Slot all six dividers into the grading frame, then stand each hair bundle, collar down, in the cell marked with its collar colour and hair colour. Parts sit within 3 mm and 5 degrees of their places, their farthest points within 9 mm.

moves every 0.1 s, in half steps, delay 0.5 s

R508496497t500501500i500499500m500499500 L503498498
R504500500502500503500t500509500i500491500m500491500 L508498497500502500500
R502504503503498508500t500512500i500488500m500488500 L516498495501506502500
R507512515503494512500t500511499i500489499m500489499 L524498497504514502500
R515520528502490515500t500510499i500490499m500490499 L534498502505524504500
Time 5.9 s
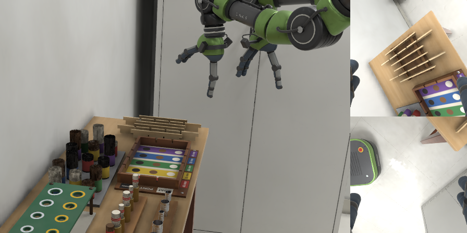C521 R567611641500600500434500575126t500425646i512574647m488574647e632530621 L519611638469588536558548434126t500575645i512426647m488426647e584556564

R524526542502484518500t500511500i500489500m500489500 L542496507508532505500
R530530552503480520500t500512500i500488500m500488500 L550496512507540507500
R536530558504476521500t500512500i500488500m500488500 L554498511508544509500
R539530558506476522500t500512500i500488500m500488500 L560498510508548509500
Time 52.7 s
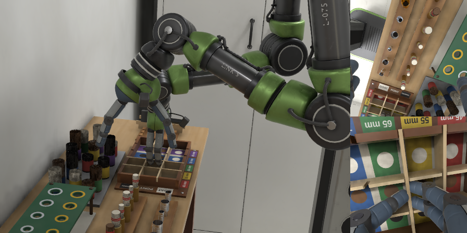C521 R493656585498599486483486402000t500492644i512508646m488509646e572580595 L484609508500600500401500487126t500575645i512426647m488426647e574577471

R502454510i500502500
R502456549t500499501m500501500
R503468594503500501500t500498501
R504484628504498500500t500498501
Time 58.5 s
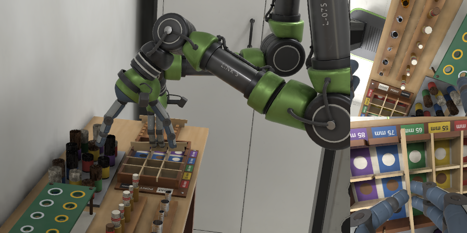C521 R494648597508599485484487402000t500493644i512508646m488508647e572580594 L483609508500600500401500487126t500575645i512426647m488426647e574577471

R502518499
R500516500
R498510501501500502500
R498508501500500506500
R500508500503500512500t500516492i500482491
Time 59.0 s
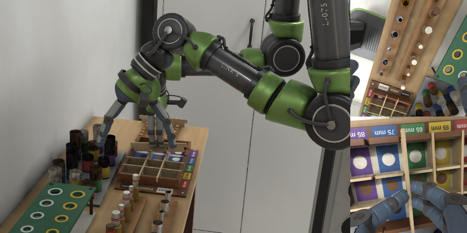C521 R494649597509599486484487402000t500493644i512508646m488508647e571580594 L483609508500600500401500487126t500575645i512426647m488426647e574577471

R502510499502500514500
R504510500502500514500
R506512500503500512500
R506514500501500508500
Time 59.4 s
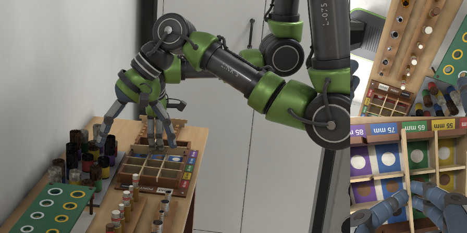C521 R493651597508599486484488402000t500493644i512508646m488508646e571580593 L484609508500600500401500487126t500575645i512426647m488426647e574577471

R506516500
R506520500
R504524500
R504528500
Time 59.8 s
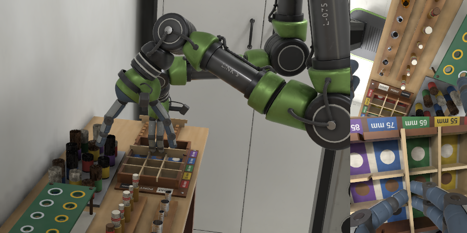C521 R494652597501599487485487402000t500493644i512508646m488508646e574580594 L484609508500600500401500487126t500575645i512426647m488426647e574577471

hold
R500508500
hold
hold
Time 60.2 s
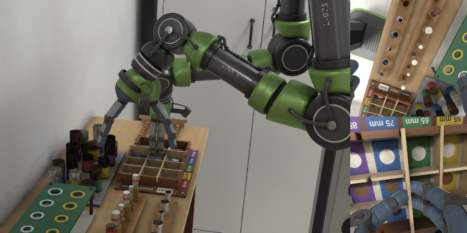C521 R494654597498599487486487402000t500493644i512508646m488508646e577580594 L484609508500600500401500487126t500575645i512426647m488426647e574577471

Rt500512494i500487494m500486494
R502498499t500504498i500495498m500495498
Rt500499500i500501500m500501500
R502496499t500498500i500502500m500502500
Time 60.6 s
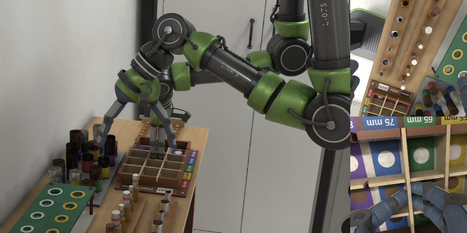C521 R494657597499599487486487402000t500493644i512508646m488508646e576580594 L483609508500600500401500487126t500575645i512426647m488426647e574577471

Rt500497500i500503500m500503500
R502492499
R501480502
R502466510t500499500i500501500m500502500
R503468544t500498501i500501500
R505476582502500499500i500501500
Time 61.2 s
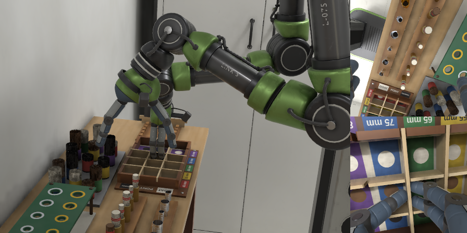C521 R494656597499599487486487402003t500490644i512510647m488510647e576580594 L483609508500600500401500487126t500575645i512426647m488426647e574577471

R505486613i500501500
R506490627
R506492631504500500500t500499500
R506494633
